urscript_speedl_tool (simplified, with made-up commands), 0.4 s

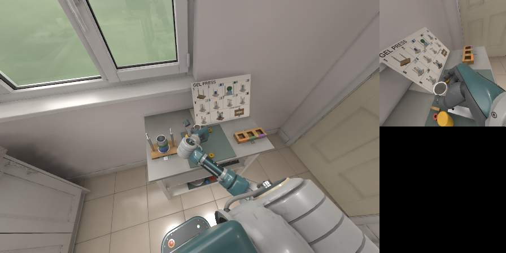R 45 591 467, -21 58 79, 97 1 25, 23, tips 15 20 124, 15 71 125, 6 45 63, -10 42 56, -22 42 51. Base. Head -26 51. Camera 736, 0 78 63, 100 0 0

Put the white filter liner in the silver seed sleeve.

speedl(in_tool([0.020, -0.184, -0.123, -0.01, 0.01, 0.00]), a=5)
rq_move(234)
set_thumb([0.000, 0.000, 0.000])
set_index([0.000, 0.000, 0.000])
set_middle([0.000, 0.000, 0.000])
set_ring([0.000, 0.000, 0.000])
set_little([0.000, 0.000, 0.000])
set_base([0.000, 0.000, 0.000])
set_head([0.00, 0.00])
